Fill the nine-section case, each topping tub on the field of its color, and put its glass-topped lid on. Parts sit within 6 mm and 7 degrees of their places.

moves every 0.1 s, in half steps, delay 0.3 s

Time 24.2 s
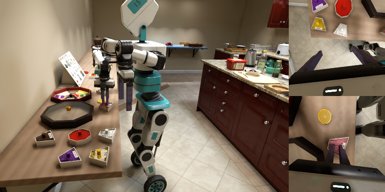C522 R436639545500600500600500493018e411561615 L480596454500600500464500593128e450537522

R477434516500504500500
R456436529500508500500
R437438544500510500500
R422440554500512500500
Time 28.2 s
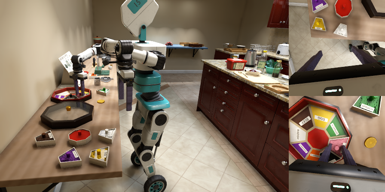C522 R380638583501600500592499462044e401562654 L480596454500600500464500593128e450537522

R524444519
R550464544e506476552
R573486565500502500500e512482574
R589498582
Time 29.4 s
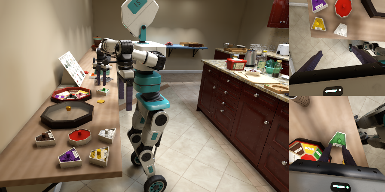C522 R416628615499600499592501460044e411556690 L480596454500600500464500593128e450537522

R502502501500500500500
hold
hold
R498516499
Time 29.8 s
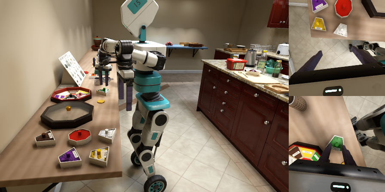C522 R419629618500600500591500459044e413557692 L480596454500600500464500593128e450537522

R498532499
R500540500e497510497
R500540500500500500469
R500528500
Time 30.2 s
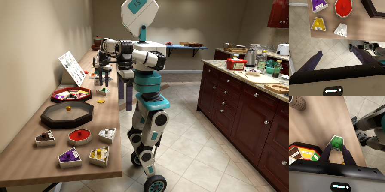C522 R419632618500600500591500459044e413558692 L480596454500600500464500593128e450537522

R500516500
hold
hold
hold
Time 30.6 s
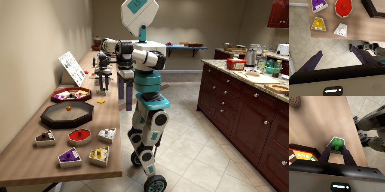C522 R419639618500600500591500459040e412561692 L480596454500600500464500593128e450537522

hold
R500500500500500500493
R500500500500500500504
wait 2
R500478500
R500452500
R500422500500498500500
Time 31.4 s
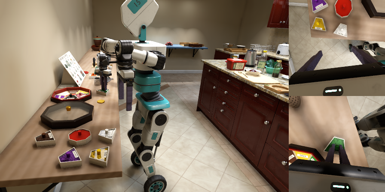C522 R419639618500600500591500459018e412561692 L480596454500600500464500593128e450537522

R496408499500492500500
R487426494500476500500
R476456489500458500500
R463480485500436500500e492488483
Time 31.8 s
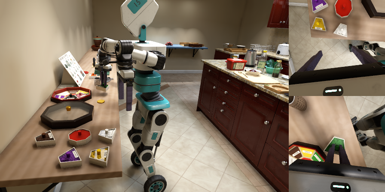C522 R419627618500600500592500460018e413557692 L480596454500600500464500593128e450537522

R454494480500418500500e489496480
R450500479500410500500e488502478
R448500479500406500500e486506475
R448500479499406502500e488500476
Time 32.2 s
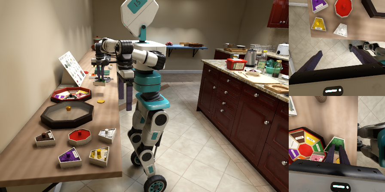C522 R412618615500600500600500498018e412552691 L480596454500600500464500593128e450537522

R448500477499406502500
R448498477499406502500
R450500479499406502500
R450500479499406502500
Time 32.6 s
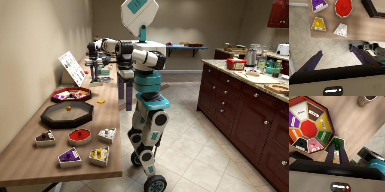C522 R401618610500600500577500564018e409553685 L480596454500600500464500593128e450537522

R450502479500408500500
R452508480500414500500
R459516482499424502500
R470522487499446502500
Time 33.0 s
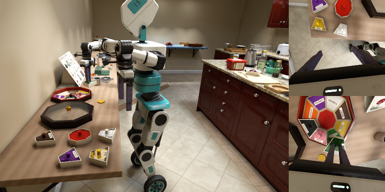C522 R390618605500600500516500599018e407554679 L480596454500600500464500593128e450537522

R481524493499466502500e498504493
R491516495499482502500
R498506499
R500502500
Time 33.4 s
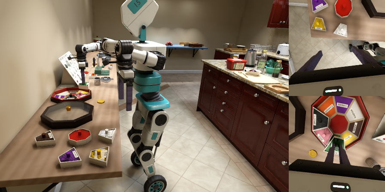C522 R382622602500600500467500595018e405557674 L480596454500600500464500593128e450537522

R500500500500500500500
hold
hold
hold
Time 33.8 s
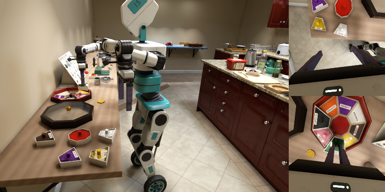C522 R381624601499600500462500593018e404557673 L480596454500600500464500593128e450537522

R500512500
R500526500501500498500
R502532501
R502530501
R504530499
R509532498
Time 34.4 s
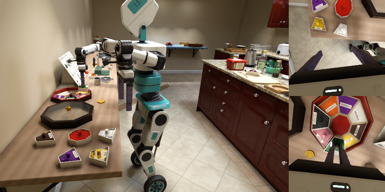C522 R381628601500600500462500593018e404558673 L480596454500600500464500593128e450537522

R507530498
R502526499498500499526
R502518499
R500508500500500500500
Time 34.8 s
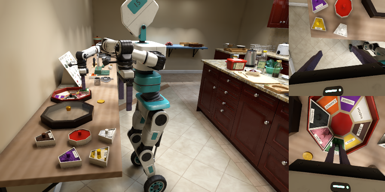C522 R382635601500600500462500593018e404561673 L480596454500600500464500593128e450537522

R500502500
hold
hold
hold
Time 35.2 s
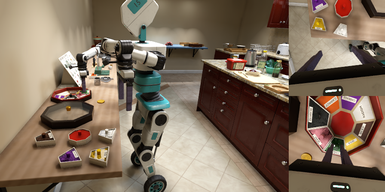C522 R383638601500600500462500593039e404563673 L480596454500600500464500593128e450537522

hold
R500480500
R499458502
R497442512499502502500
R492442529499506502500
R479464557499514502500
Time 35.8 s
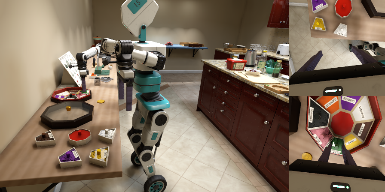C522 R382635601500600500462500593044e404563673 L480596454500600500464500593128e450537522

R471488585499520502500
R467498607499524504500
R466500617498526506500e548496587
R467500622500526506500e551496581
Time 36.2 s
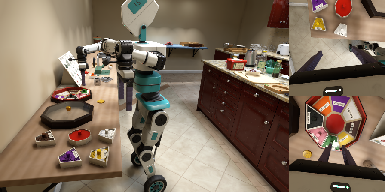C522 R378625613498600499472500596044e408558683 L480596454500600500464500593128e450537522

R471498623500526506500e554500572
R475500624501526504500e556504566
R476500624501528504500e558500558
R478500625502528507500
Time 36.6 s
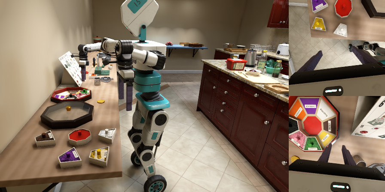C522 R372625636494600499489501599044e416558698 L480596454500600500464500593128e450537522

R480500625502526507500
R484500627503526505500
R489500626503528505500
R492500627502528507500
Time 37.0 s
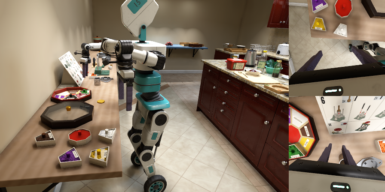C522 R367625664490599500510501600044e429558711 L480596454500600500464500593128e450537522

R494498627502526507500
R499498627503526505500
R501500625503528505500
R502506621505526506500
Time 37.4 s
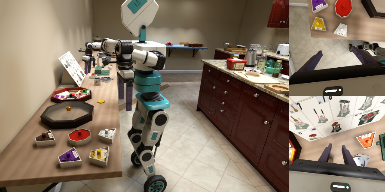C522 R364625693486599504530501595044e441559720 L480596454500600500464500593128e450537522

R505512612505524506500
R507516585503518503500
R506516560503512503500
R501510532501508502500
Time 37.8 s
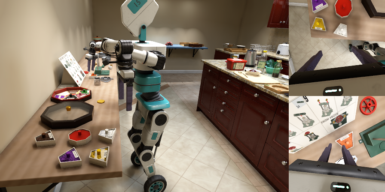C522 R365626720484598509548500587044e450559724 L480596454500600500464500593128e450537522

R501504513502504501500
hold
R500502500
hold
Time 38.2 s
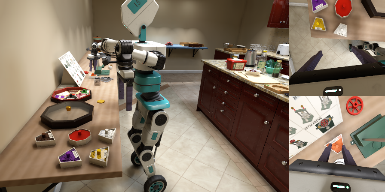C522 R366629731483598511556500583044e452559725 L480596454500600500464500593128e450537522

hold
R500514500
R501530498
R501540498
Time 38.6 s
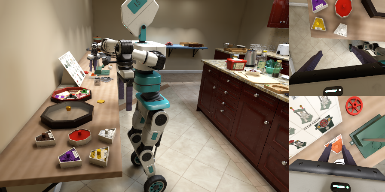C522 R366629732483598512556500583044e452559725 L480596454500600500464500593128e450537522

R500542500500500500469
R500530500
R500514500
R500504500
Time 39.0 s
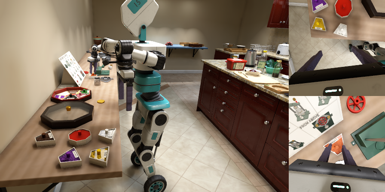C522 R366636731483598512556500583044e452559725 L480596454500600500464500593128e450537522

hold
hold
hold
R501500498500500500493
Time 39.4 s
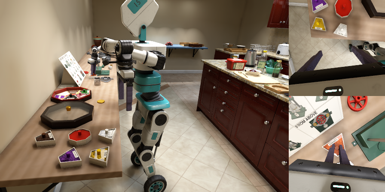C522 R366639732483598512556500583018e451560724 L480596454500600500464500593128e450537522

R501500498500500500504
R500500500
hold
R500488500
R500468500
R498436499
R499406496
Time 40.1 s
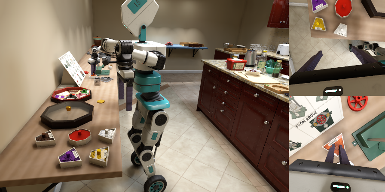C522 R366639731483598512556500583018e451560724 L480596454500600500464500593128e450537522

R498392479500496500500
R495392453500492500500
R491412422500486500500
R487442392500482500500
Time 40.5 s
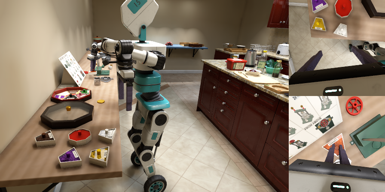C522 R365625731483598512556500583018e452559725 L480596454500600500464500593128e450537522

R484470375500480500500
R482488368500478500500
R482498368498478499500e450490473 Le499500502
R484500368498478499500
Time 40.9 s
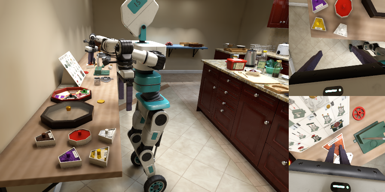C522 R364606715481598510548500588018e448558723 L480596454500600500464500593128e450537522

R484498368498476499500
R486502367498476499500
R485500366500478500500
R485500366500478500500
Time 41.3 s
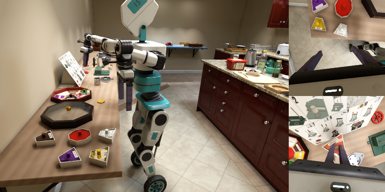C522 R360605685480598507533500595018e437557717 L480596454500600500464500593128e450537522

R484500368498478499500e440486435
R484500368498478501500
R484498368499478502500
R486500369500478500500
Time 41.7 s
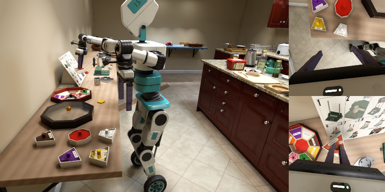C522 R357605656480598504515499599018e422555705 L480596454500600500464500593128e450537522

R484498368499478502500
R484498368498478501500
R484508368498478501500
R484522368499478502500
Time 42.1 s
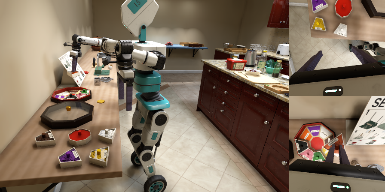C522 R354605626480598500498499600018e410553687 L480596454500600500464500593128e450537522

R484542375499478502500
R487562388499480502500
R488566411499484502500
R493556440498490501500
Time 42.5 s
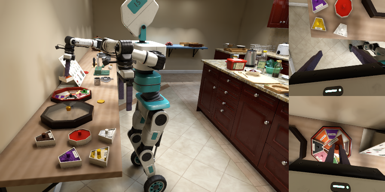C522 R350607597480598496482500598018e402553663 L480596454500600500464500593128e450537522

R495538467498494501500
R495520488
hold
hold
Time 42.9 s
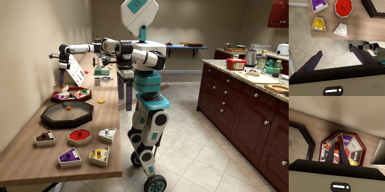C522 R348620576480598494470500595018e402558644 L480596454500600500464500593128e450537522

hold
hold
hold
hold
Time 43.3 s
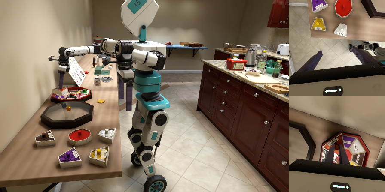C522 R348623575480598493469500595018e402560643 L480596454500600500464500593128e450537522

R500514500
R500528500
R500532500
R500530500
R501530496
R502532494
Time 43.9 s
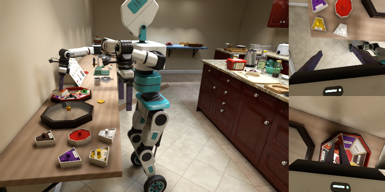C522 R348627575480598493469500595018e402561643 L480596454500600500464500593128e450537522

R502530494
R499526498500500500527
R498516499
R500510500
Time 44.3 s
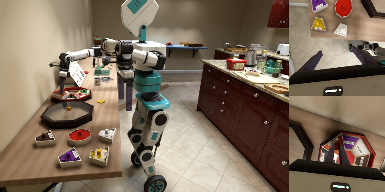C522 R348634574480598493469500595018e402565642 L480596454500600500464500593128e450537522

hold
hold
hold
hold
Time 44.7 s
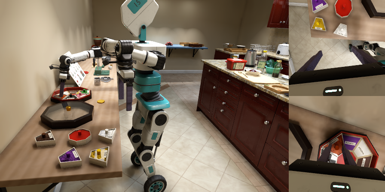C522 R348637574480598493469500595045e402567641 L480596454500600500464500593128e450537522

hold
R500478500
R500452500500502500500
R502426499500508500500
R504414499501520498500
R508436500501542496500
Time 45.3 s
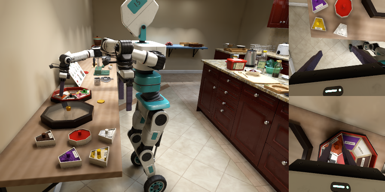C522 R348632574480598493469500595045e402564641 L480596454500600500464500593128e450537522

R513468499502562494500
R516490501500576494500
R517496499500584494500
R519500499498588493500
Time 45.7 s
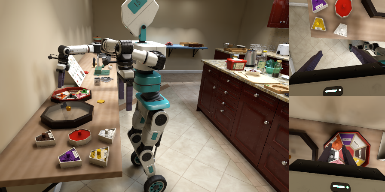C522 R349619574481598498492500600045e402558639 L480596454500600500464500593128e450537522

R519502499497588495500
R519502499497588495500
R520502497495588496500
R520502497494586498500
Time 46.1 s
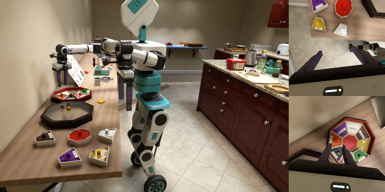C522 R353618574488599507554500584045e404556631 L480596454500600500464500593128e450537522

R517502499494586498500
R517500499492588498500
R518500497492588500500
R518500497494588500500
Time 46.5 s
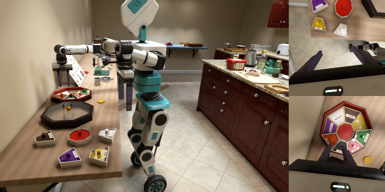C522 R357619573496600509595500533045e406557626 L480596454500600500464500593128e450537522

R518500497493588502500
R518502497495584503500
R515502498495578503500
R511500499495560503500
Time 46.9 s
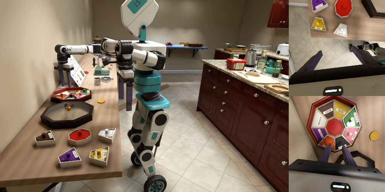C522 R361619572501600504594500466045e405558629 L480596454500600500464500593128e450537522

R508500500498542501500
R504500499500524500500
R502500499500510500500
hold
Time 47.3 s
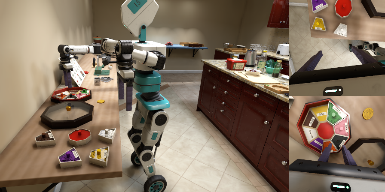C522 R364619572500600500565500424045e403560635 L480596454500600500464500593128e450537522

hold
B500500501
B496500506
B489500517
B482499530
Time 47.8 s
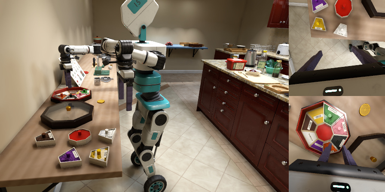C522 R365619572500600500559500419045e403560636 L480596454500600500464500593128e450537522

R503496497 L506500500 B475499542
L504500499 B468499551
L504500499 B463498560
B459497567
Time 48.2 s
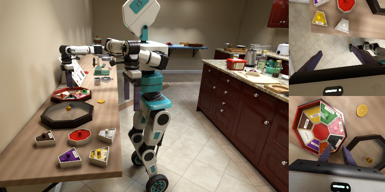C522 R370619566500600500563500422045e405560632 L491596454500600500459500591128e457537521

R502500501 B457497571
B455497574
B454497575
B455497574
